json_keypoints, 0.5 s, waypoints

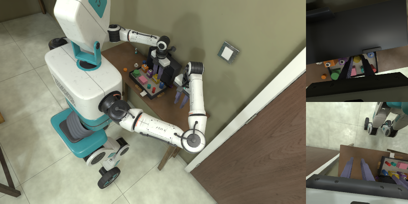R 368 -334 197, 0 0 -100, 4 100 0, 30. L 499 -54 91, 1 -1 -100, -12 -99 1, 34. Base. Camera -204 -559 980, 48 33 -81, 71 -69 14
{"right": {"points": [367.8, -333.9, 317.3, 366.9, -358.6, 197.3, 369.0, -309.1, 197.3]}, "left": {"points": [498.8, -52.7, 210.9, 496.3, -80.9, 91.2, 502.7, -27.3, 90.7]}, "base": [0.0, 0.0, 0.000]}

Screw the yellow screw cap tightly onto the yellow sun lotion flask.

{"right": {"points": [368.1, -333.8, 317.3, 367.0, -358.6, 197.3, 369.1, -309.1, 197.3]}, "left": {"points": [498.5, -53.2, 211.3, 520.7, -70.1, 91.5, 477.0, -38.5, 91.1]}}
